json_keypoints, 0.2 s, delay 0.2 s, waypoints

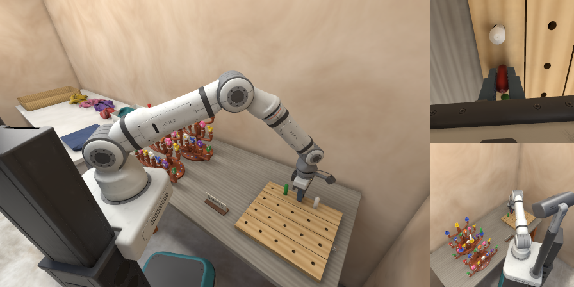R 266 -623 26, 0 -1 -100, -88 48 -1, 16. Base. Camera -350 -426 667, 82 20 -53, 19 -98 -8
{"arm": {"points": [265.5, -622.3, 146.2, 281.5, -631.9, 26.3, 250.2, -614.7, 26.1]}, "base": [0.0, 0.0, 0.000]}

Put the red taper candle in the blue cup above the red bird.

{"arm": {"points": [272.8, -613.9, 199.7, 281.4, -619.6, 79.7, 263.9, -609.8, 79.7]}, "base": [0.3, 0.0, 0.000]}
